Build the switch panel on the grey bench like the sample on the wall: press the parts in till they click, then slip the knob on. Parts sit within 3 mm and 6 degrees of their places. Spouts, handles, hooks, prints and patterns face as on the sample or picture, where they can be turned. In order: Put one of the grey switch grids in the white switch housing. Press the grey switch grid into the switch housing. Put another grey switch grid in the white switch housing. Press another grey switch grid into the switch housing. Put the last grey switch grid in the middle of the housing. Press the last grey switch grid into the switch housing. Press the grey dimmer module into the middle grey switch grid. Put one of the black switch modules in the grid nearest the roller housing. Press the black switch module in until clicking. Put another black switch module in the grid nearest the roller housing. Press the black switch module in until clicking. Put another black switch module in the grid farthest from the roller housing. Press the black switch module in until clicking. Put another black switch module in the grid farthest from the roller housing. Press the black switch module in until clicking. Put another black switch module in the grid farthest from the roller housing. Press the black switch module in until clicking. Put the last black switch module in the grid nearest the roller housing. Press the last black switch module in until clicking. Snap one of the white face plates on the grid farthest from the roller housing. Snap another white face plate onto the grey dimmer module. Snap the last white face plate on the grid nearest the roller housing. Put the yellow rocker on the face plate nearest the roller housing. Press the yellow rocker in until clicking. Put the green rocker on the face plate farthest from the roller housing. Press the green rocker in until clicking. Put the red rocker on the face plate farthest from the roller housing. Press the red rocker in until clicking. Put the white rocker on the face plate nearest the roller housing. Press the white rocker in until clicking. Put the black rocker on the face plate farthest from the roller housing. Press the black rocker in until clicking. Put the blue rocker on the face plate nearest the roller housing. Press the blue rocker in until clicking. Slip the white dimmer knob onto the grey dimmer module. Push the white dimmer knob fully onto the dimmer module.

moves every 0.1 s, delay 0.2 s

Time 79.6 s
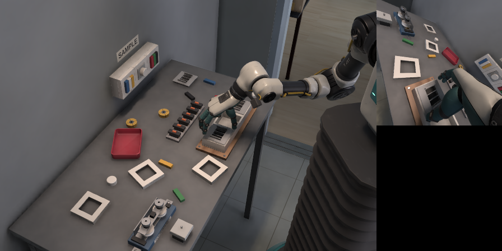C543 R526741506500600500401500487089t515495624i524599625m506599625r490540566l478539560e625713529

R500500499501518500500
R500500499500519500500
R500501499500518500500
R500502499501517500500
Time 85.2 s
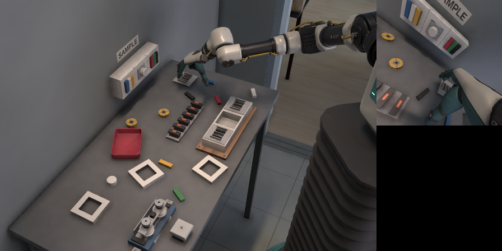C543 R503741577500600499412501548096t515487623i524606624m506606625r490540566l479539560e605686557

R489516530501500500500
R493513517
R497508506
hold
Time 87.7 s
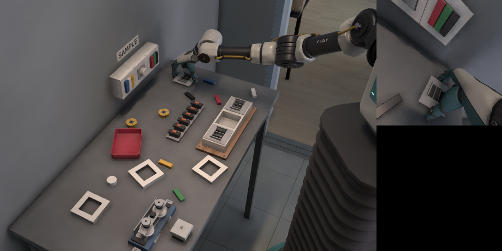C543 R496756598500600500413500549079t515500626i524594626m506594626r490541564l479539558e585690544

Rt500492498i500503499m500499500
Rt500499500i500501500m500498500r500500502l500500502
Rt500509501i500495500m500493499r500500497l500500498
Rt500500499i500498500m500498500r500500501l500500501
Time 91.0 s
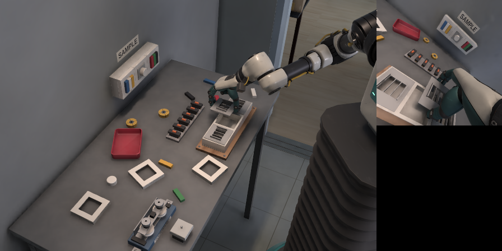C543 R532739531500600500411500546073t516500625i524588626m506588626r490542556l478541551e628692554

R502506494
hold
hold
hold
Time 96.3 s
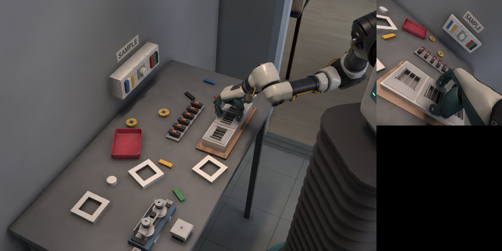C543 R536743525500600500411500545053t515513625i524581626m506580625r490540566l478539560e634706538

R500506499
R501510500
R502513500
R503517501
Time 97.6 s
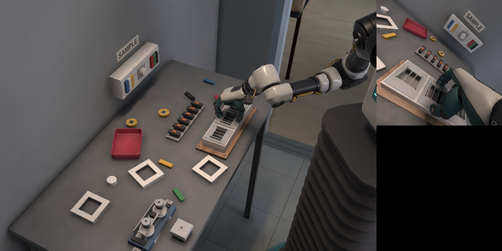C543 R536745525499600500410499544056t515511624i524582625m507582625r490540566l478539560e635706538

R484481473500505500500t499501500i500499500m500502500
R480484465500506500500m500497500
R480491466501506500500m500495500
R485498475t500501500
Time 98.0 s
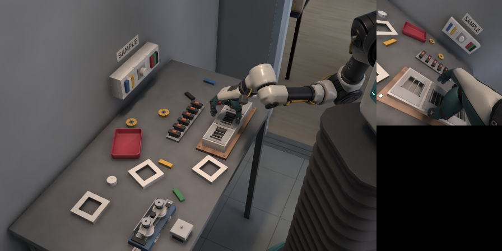C543 R532740519500600500413500549072t515504625i524590625m507592626r490540566l478539560e630714526

R492501487500502499500i500499500
R497500496
hold
R501499499
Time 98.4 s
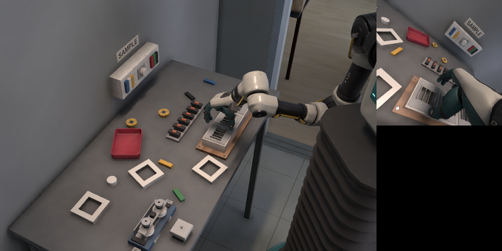C543 R526739510501600500416500554068t515505625i524588625m507588626r490540566l478539560e621722503

hold
hold
hold
B499500504
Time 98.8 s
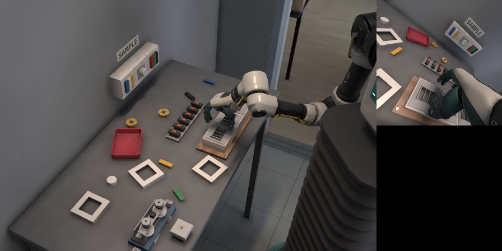C543 R526739510500600500416500554068t515505625i524588625m507588626r490540566l478539560e620722503

B494501516
B488502532
B482503547
B478504558
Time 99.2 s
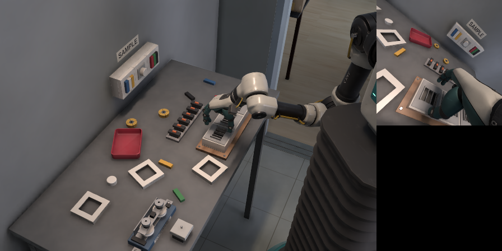C543 R525739507501600500414501551068t515505625i524588625m507588626r490540566l478539560e620722503

B476504564
B475504568
B476504566
B479503558
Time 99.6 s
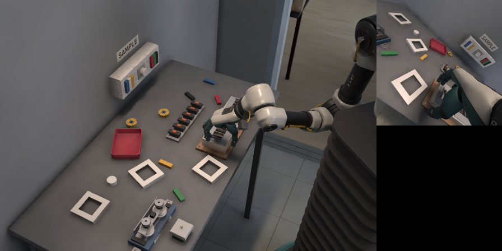C543 R527739487500600500406500535068t515505625i524588625m507588626r490540566l478539560e620722500

B483503546
B488502532
B494501517
hold
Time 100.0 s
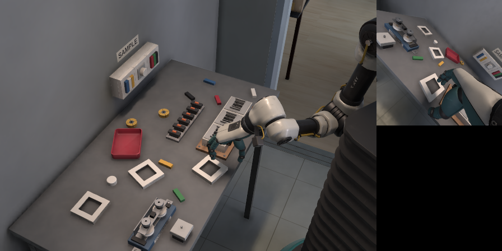C543 R531739469500600500402500518068t515505625i524588625m507588626r490540566l478539560e620722497

hold
hold
hold
hold
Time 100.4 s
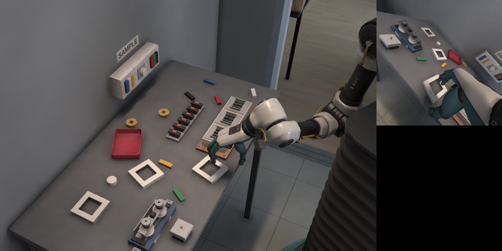C543 R530739468500600500402500518068t515505625i524588625m507588626r490540566l478539560e620722497

R497495493500501500500
R491492484500503500500
R483493473500504500500
R478495465500505500500
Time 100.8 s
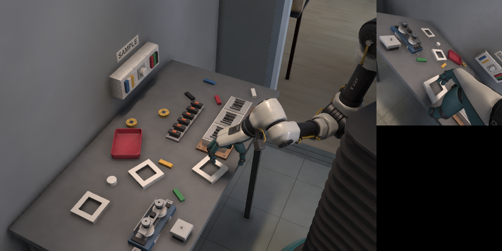C543 R529738465500600500402500520068t515505625i524588625m507588626r490540566l478539560e619722492

R476497461500506500500
R475499459500507500500
R475500459500507501500
R475501460500507501500
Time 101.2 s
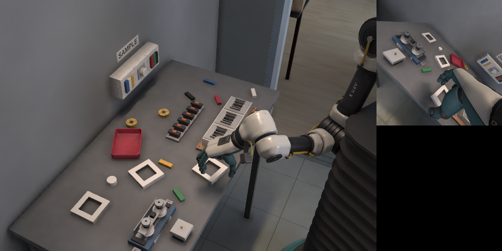C543 R521737452501600500404501526068t515505625i524588625m507588626r490540566l478539560e613721477

R475502460500507501500
R475503460500507500500
R476504459500507500500
R476505461500507501500
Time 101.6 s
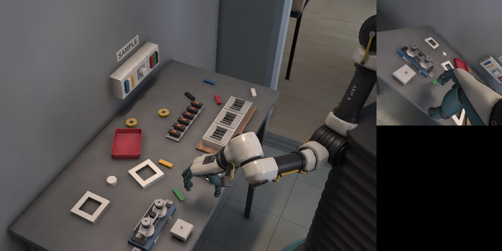C543 R510738436500600500407500536068t515505625i524588625m507588626r490540566l478539560e603715460

R478507463500506501500
R481509468500505501500
R487510477
R493509486499502500500
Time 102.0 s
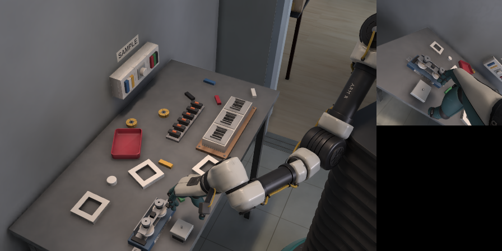C543 R499741420500600501411500545068t515505625i524588625m507588626r490540566l478539560e593705448

R498505495
hold
hold
hold
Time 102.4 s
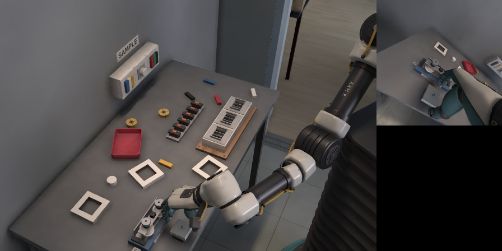C543 R496745415500600500412500547068t515505625i524588625m507588626r490540566l478539560e588699444

hold
hold
hold
R502498501
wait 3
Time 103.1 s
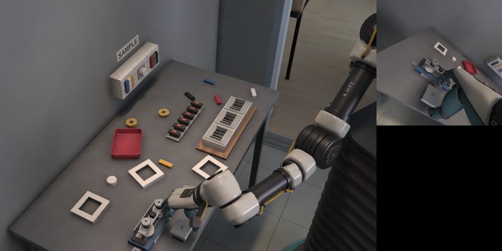C543 R496745415500600500412500547068t515505625i524588625m507588626r490540566l478539560e588700444

R501505500
R500512499
R500515500
R501512500
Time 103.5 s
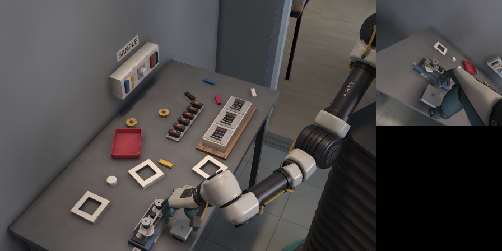C543 R496745415500600500412500547068t515505625i524588625m507588626r490540566l478539560e588700444

R502506500500500501500
hold
hold
hold
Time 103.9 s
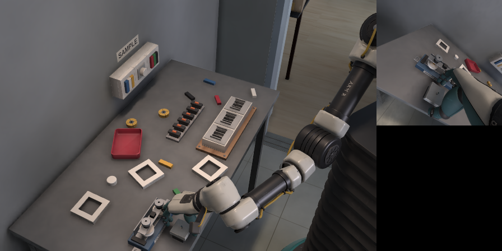C543 R496751415500600500412500547068t515505625i524588625m507588626r490540566l478539560e588700445

hold
Rt500511500i500488500m500488500
hold
Rt500510500i500488500m500488500
Rt500509500i500495500
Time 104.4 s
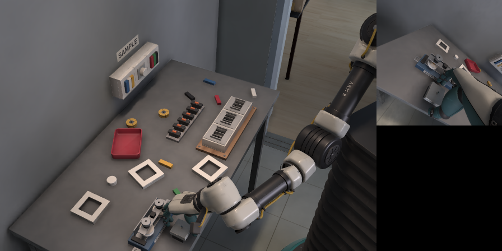C543 R496751415500600500412500547062t515508625i524585625m507585626r490540566l478539560e588700445

Rt500500499i500499500m500498499
Rt500506499i500498499m500497498r500500498l501500498
Rt501512498i499495499m500494498r500500497l501500497
Rt501514498i499494499m500494498r500500497
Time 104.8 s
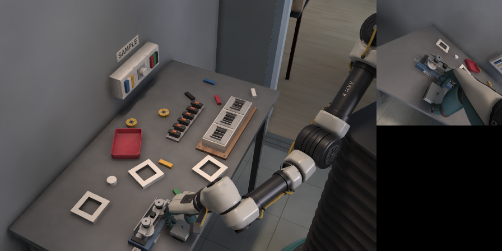C543 R496751415500600500412500547046t515515625i524576626m507576626r490540566l478539560e588700445

Rt501515498i499492499m499492498r500500497l501500497
Rm499491498r500500497
Rr500500497l500500498
Rr500500497l500500498
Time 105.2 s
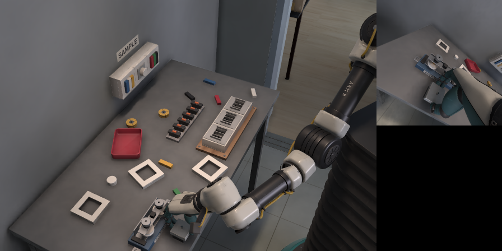C543 R496751415500600500412500547045t515516624i523575625m507575625r490540563l479539557e588700445

hold
R501497500m500493498r500501497l500501498
R501491500
R501483501
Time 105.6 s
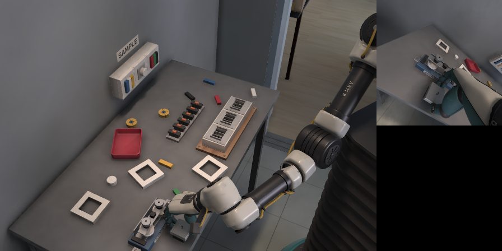C543 R496751415500600500412500547044t515515624i523575625m506575625r490540559l479539554e588700445

R504479508r499501499l500501498
R507480517500499500500
R510485527501498500500
R511490532501497500500t500515498r500501499l500501499
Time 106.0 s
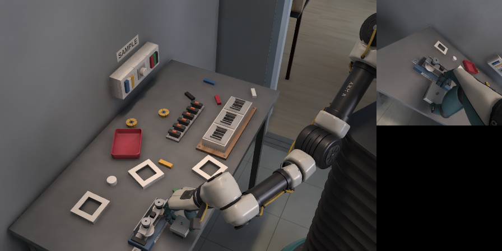C543 R496746416500600500412500547044t515515624i523575625m506575625r490541557l479540552e588701445

R509496528
R506500517500499500500
R503501507
R502500502
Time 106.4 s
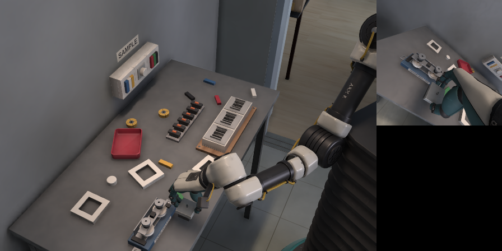C543 R500742428499600500410499544044t515515624i523575625m506575625r490542556l478542551e593708453

hold
hold
hold
B495497497
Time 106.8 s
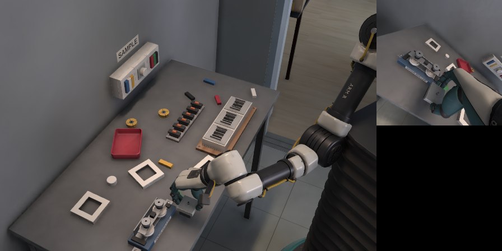C543 R500743430500600500410499544044t515515624i523575625m506575625r490542556l478542550e594709454

B486491492
B477485486
B469481482
B463478479
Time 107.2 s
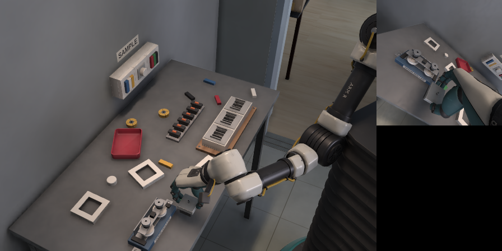C543 R501743433500600501411499545044t515515624i523575625m506575625r490542556l478542550e595709458

B460476477
B461476477
B465478479
B471482482
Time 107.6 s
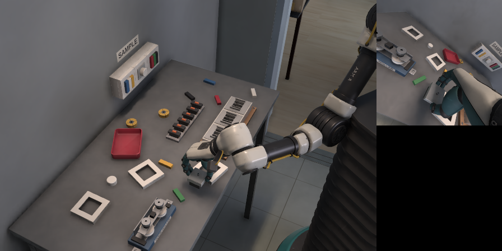C543 R509743460500600500414499550044t515515624i523575625m506575625r490542556l478542550e604709477

B478487487
B488493493
hold
hold
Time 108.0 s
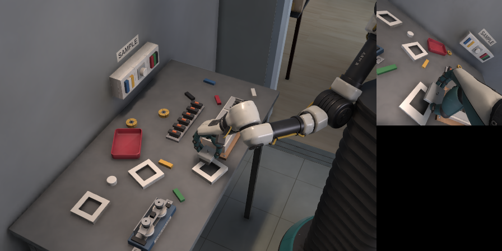C543 R516743482499600500416500555044t515515624i523575625m506575625r490542556l478542550e612709493

hold
hold
hold
hold
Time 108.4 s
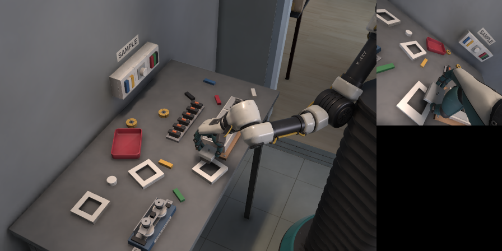C543 R516743482500600501417499555044t515515624i523575625m506575625r490542556l478542550e612709494

hold
hold
hold
hold
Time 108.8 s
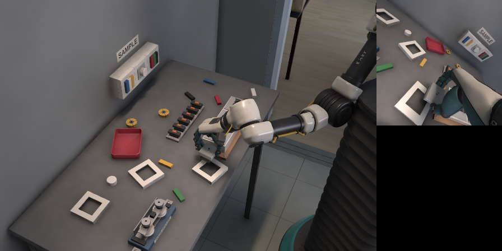C543 R517743483500600500417499555044t515515624i523575625m506575625r490542556l478542550e613709495

R503488503
R506478509500499500500
R511474523500498500500
R517476535500497500500
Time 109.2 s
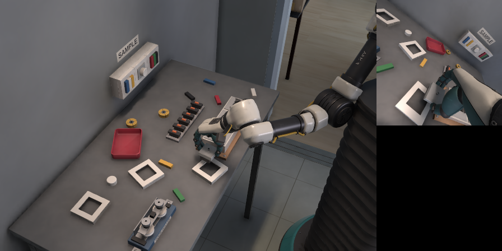C543 R517742483500600500417499555044t515515624i523575625m506575625r490542556l478542550e613709495

R521483544500497500500
R522489548500496500500
R522495548500496499500
R522498548500496499500
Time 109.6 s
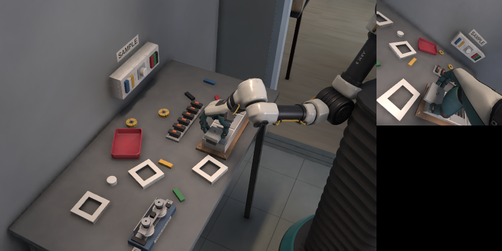C543 R523733499499600500414499552044t515515624i523575625m506575625r490542556l478542550e618715509

R521502546500496500500
R520505542500497500500
R515506530501498500500
R509506518
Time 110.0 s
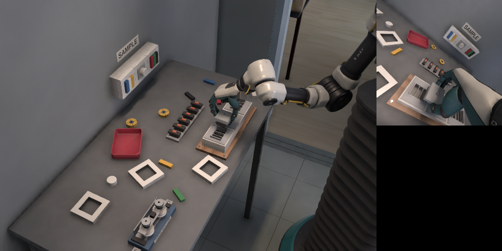C543 R531733516500600500412500547044t515515624i523575625m506575625r490542556l478542550e623718527

R504504507
hold
hold
R500498499
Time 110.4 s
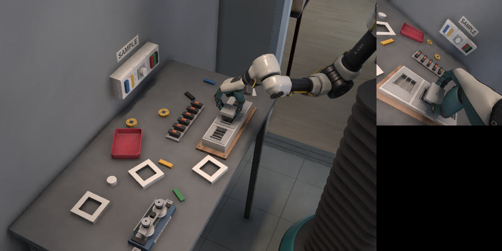C543 R535736526500600500411500545044t515515624i523575625m506575625r490542556l478542550e627717541

hold
R501498500500499500500
hold
hold
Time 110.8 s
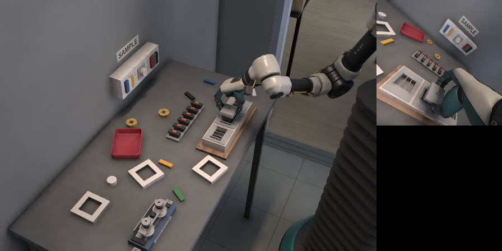C543 R535736526500600500411500545044t515515624i523575625m506575625r490542556l478542550e627717541

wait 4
R500500499
R500502499
R501504499
R501504500
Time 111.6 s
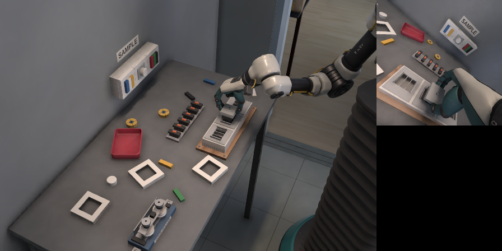C543 R535736526500600500411500545044t515515624i523575625m506575625r490542556l478542550e628717541

R501504500499500500500
R500504499
R500505499
R501505499
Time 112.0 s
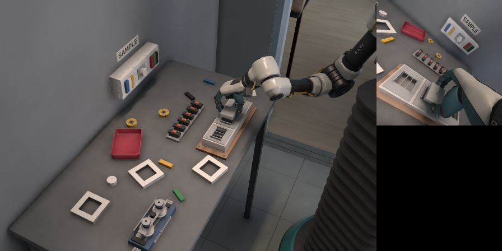C543 R535738526500600500411500545044t515515624i523575625m506575625r490542556l478542550e628717542

R501505499
R501505499
R501504499
R501504499
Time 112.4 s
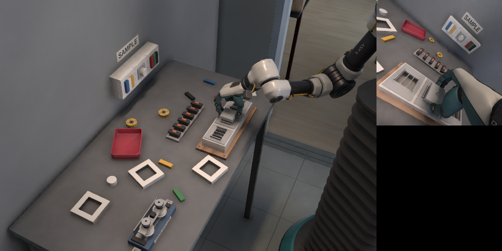C543 R535742526500600499411500545044t515515624i523575625m506575625r490542556l478542550e630718541

R500503499t502515498m500493499r500501500
hold
hold
R501499499
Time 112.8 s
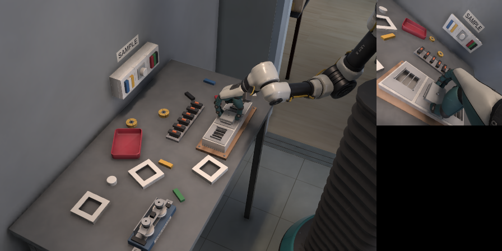C543 R535743526500600499411500545044t515515624i523575625m506575625r490542556l478542550e630718541

hold
Rt501516498
R501502500t502526495i499488498m500489497l501500501
R502507500t502531492i499485497m499486496
R503512500
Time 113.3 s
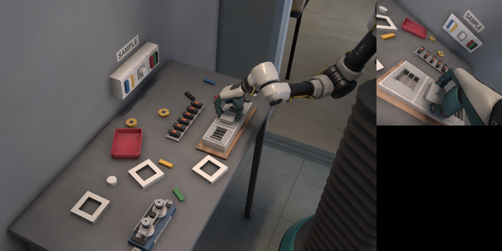C543 R535744526500600499411500545044t515516624i523575625m506575626r490543556l478542550e630718541

R504516501t502532492i499484497m499485496
R504517501t502531492
Rm500483495
R503516501
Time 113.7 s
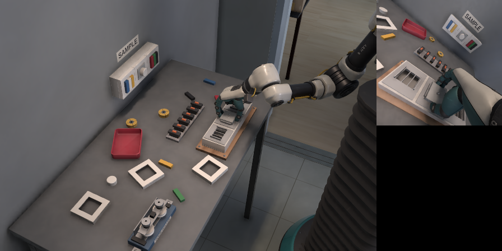C543 R535745526498600499410498544043t515517624i524575625m506574625r490543556l479542551e631718542

hold
hold
R502504499
R500494499
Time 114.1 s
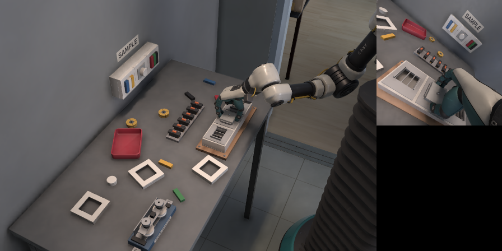C543 R535745526498600499410498544043t516516624i524574625m507574625r490543556l479542551e631718542

R499493498
hold
R501494498t502530493i498487497m499486495
Rt502528494m499487496
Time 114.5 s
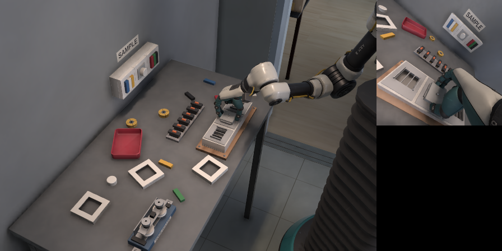C543 R535744526500600499411501545043t515515624i524573625m507573625r490543556l479542551e630718542

Rt502526495i499488498
R501496499t501514498i500494499m500493498
R501498499t500500499i501500500m501500500
Rt500498500i500502500m500502500
Rt500496500i500504500m500504500
Rt500492500i500510500m500511500r500499502l500499501
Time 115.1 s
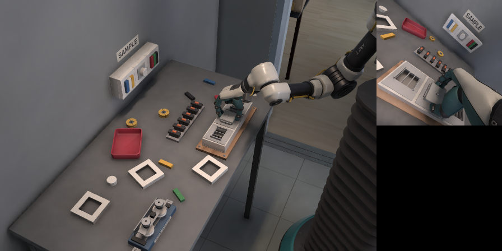C543 R535744526500600499411500545045t515514624i524574626m507574626r490543556l479542551e631718541

Rt500494500i500509500m500510499r500498504l500500503
Rt500498500m500506499r500499503l500499504
Rr500499506
Rr500499505l501497504
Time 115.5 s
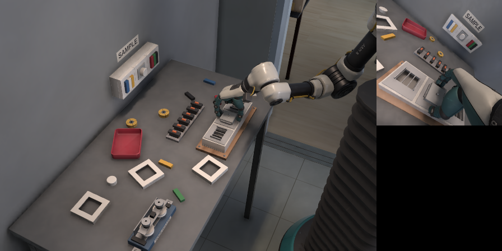C543 R535743526500600499410500545062t515507624i524584626m507584626r490542558l478541552e630718541

R501500499t500501500r500499505l501498503
Rr500500502l501499503
Rr500500501
R500499499
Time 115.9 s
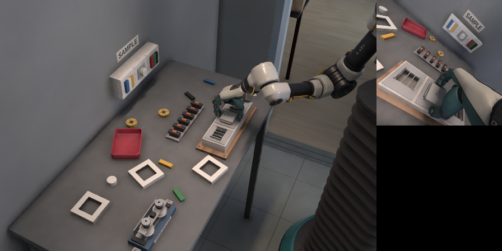C543 R535744526500600499411500545063t515508624i524585626m507585625r490540565l479539557e630718541

Rl500500501
hold
R500497499t500494500i500506500m500506500
R497489499t500486500i500518499m500518500
R491482498t500484499i499516499m500519500
R477481497t500486498
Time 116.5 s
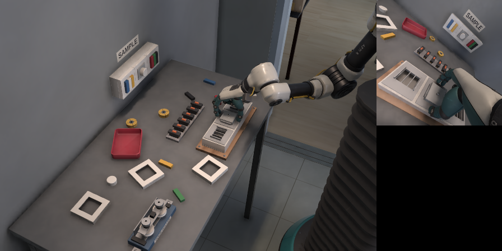C543 R535744526500600499411500545065t515507624i524587626m507587625r490540566l479539560e630718541

R463485495i500504500
R453493494i500504499
R449501493
R450508493501501500500i500501500
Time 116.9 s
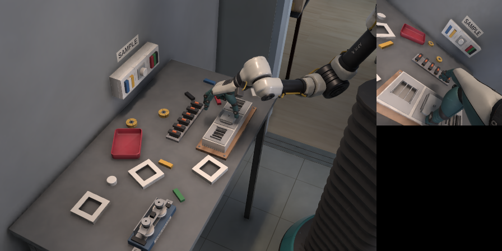C543 R526738525500600499411500545096t515489623i523603625m507605625r490540566l479539560e621716538

R452511494
R456514494
R460515495
R472514496
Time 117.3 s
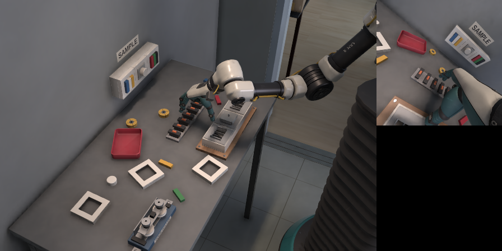C543 R505741523501600500411501545096t515488623i524606624m507606625r490540566l479539560e604709528

R484511497
R494506498
hold
hold
